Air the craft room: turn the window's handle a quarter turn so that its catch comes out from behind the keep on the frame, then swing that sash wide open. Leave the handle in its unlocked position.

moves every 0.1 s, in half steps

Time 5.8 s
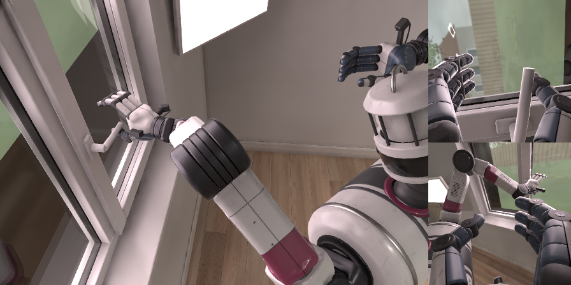C545 R572613417407507463464510593045t500468645i523531647m500531647r477531647e695648451 L422649431411509545500598481079t500551645i523454647m500454647r477454647e492597343

L501438490534500500500t500468497
L502446492524500503500
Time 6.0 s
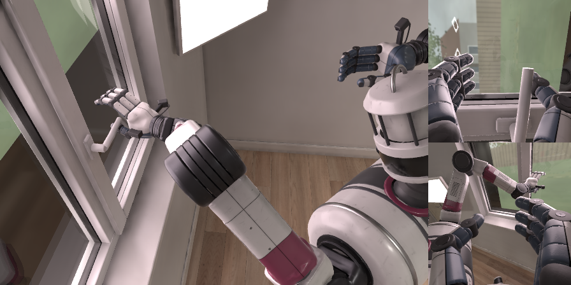C545 R572613418407507463464510593047t500467645i523531647m500531647r477531647e695648451 L422645430411504546502600495079t500550645i523454647m500454647r477454647e490597340

L502454492514500503500
L502458494
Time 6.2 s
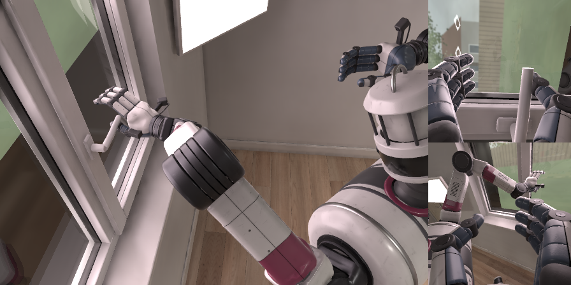C545 R572613418407507463464510593047t500467645i523531647m500531647r477531647e695648451 L422644430411503546503600499079t500550645i523454647m500454647r477454647e489597339

L508462496504498506500
L518466495502494506500
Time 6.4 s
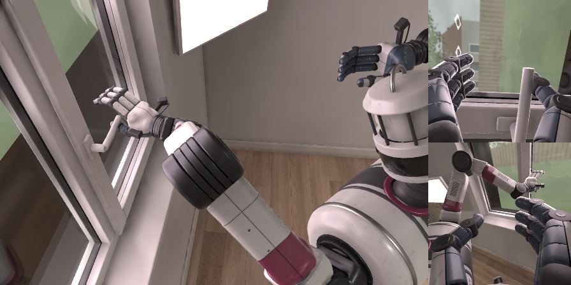C545 R572613418407507463464510593047t500467645i523531647m500531647r477531647e695648451 L422643430411502545502600499080t500552645i523454647m500454647r477454647e489597339

L534470498502488504500e523488515
L554476501500484502500
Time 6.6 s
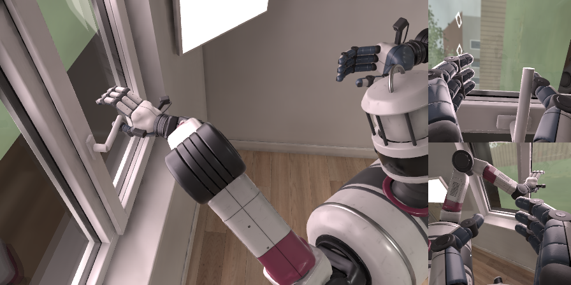C545 R571613418407507463464510593047t500467645i523531647m500531647r477531647e695648451 L423643430409501542501600500080t500552645i523454647m500454647r477454647e491597341

L572478504500480502500
L585476507500476502500
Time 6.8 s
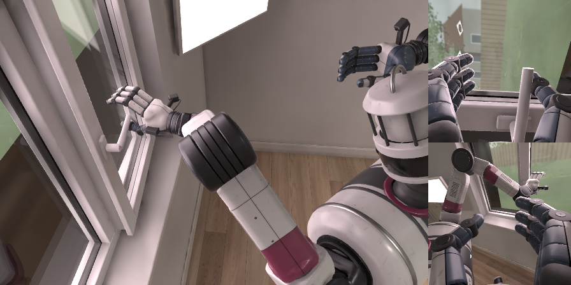C545 R572613417407507463464510593047t500467645i523531647m500531647r477531647e695648451 L432644430406501533500600499079t500551645i523454647m500454647r477454647e495596346

R496498504496500500500 L583480511500476502500
R475496512488500499500 L573486514502478500500
